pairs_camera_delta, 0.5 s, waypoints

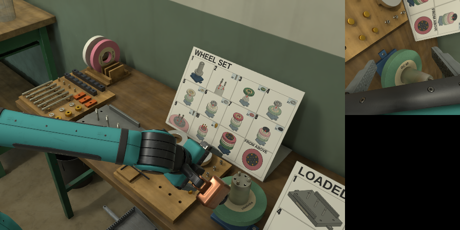R 87 147 903, 55 30 78, 58 -81 -10, 104. Base. Camera 1644, 0 -78 -62

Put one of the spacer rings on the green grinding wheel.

position x=-5 y=-69 z=+113 rotation rx=-25.8 ry=-21.5 rz=+25.2 | base forward=+0 left=+0 turn_left=+0.0
